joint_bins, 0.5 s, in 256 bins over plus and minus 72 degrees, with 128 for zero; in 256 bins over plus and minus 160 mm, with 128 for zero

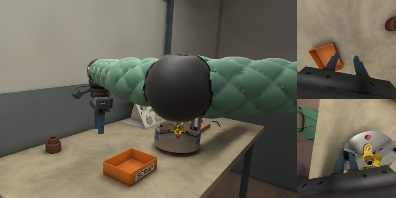R joints 71 20 -75 112 -104 104 144, 628 98 125, 0 0 -100, 83 56 0, 16. L joints 91 57 -94 89 90 -87 92, 850 450 151, 0 0 -100, 87 -50 0, 46. Torso joints 688. Base. Camera 208 1048 451, 57 -80 -21, -81 -59 5

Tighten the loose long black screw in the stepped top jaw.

135 131 121 130 132 121 23 36 128 128 128 128 128 128 128 106 128 128 128 128
